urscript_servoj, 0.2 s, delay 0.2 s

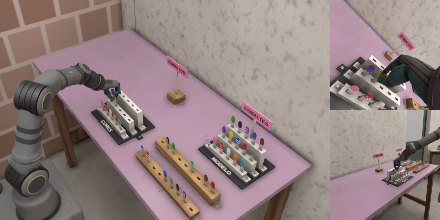R joints -13 15 27 105 -58 40 81, 498 235 106, 12 1 -99, 99 -9 12, 0, tips 13 30 105, 14 46 106, 5 38 54. Torso joints 452. Base. Camera -12 -828 1046, 44 61 -66, 81 -58 0
servoj([-0.2228, 0.2678, 0.4638, 1.8253, -1.0134, 0.6970, 1.4211])
rq_move(255)
set_thumb([0.013, 0.030, 0.105])
set_index([0.014, 0.046, 0.106])
set_middle([0.005, 0.038, 0.054])
set_torso([0.452])
set_base([0.000, 0.000, 0.0000])

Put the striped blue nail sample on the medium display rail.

servoj([-0.2054, 0.2390, 0.4782, 1.8037, -0.9542, 0.7204, 1.3541])
rq_move(228)
set_thumb([0.013, 0.024, 0.105])
set_index([0.013, 0.053, 0.106])
set_middle([0.005, 0.037, 0.058])
